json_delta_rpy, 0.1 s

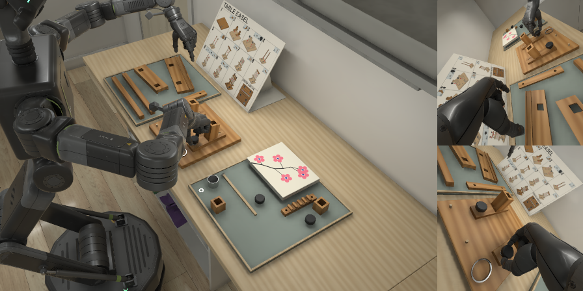R 441 -66 930, 0 -2 -100, 69 73 -1, 17, tips 16 24 124, 16 68 125, 6 45 64, -10 42 57, -22 41 51. L 505 343 1013, 0 0 -100, -50 87 0, 56, tips 15 2 124, 15 -95 125, 6 -44 74, -10 -40 66, -22 -39 60. Base. Camera 237 -1059 1887, 20 68 -70, 96 -28 0

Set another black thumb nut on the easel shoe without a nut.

{"right": {"grip": 0.22, "thumb": {"thumb_x": -5.0, "thumb_y": 1.4, "thumb_z": 0.1}, "index": {"index_x": 5.5, "index_y": -1.6, "index_z": 0.0}}, "left": {"position": {"x": 0.3, "y": 0.2, "z": -0.3}, "grip": 0.58}}
